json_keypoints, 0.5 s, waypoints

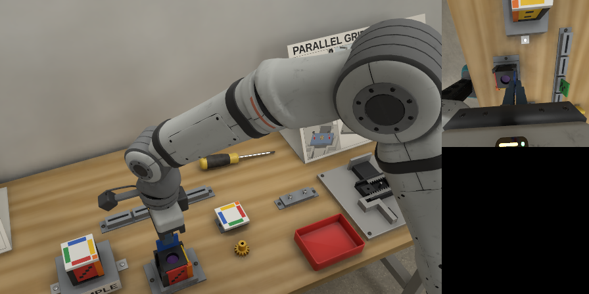R 355 406 899, 0 0 -100, 98 21 0, 3. Camera -118 400 1584, 70 -15 -69, -21 -98 0
{"arm": {"points": [355.6, 406.3, 1019.3, 344.4, 403.5, 899.3, 366.6, 408.3, 899.2]}}

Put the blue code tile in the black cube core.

{"arm": {"points": [355.8, 406.6, 1007.4, 345.9, 404.0, 887.5, 365.5, 408.2, 887.4]}}
